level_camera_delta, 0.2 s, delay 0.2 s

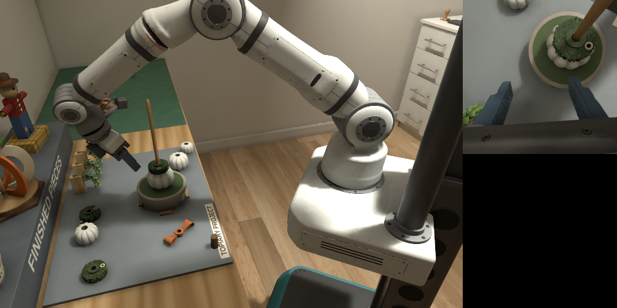R -290 513 752, 28 90 32, 75 0 -66, 66. Base. Camera 668, -1 55 83, 100 2 0

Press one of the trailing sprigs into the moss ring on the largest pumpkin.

R423518528469535538500
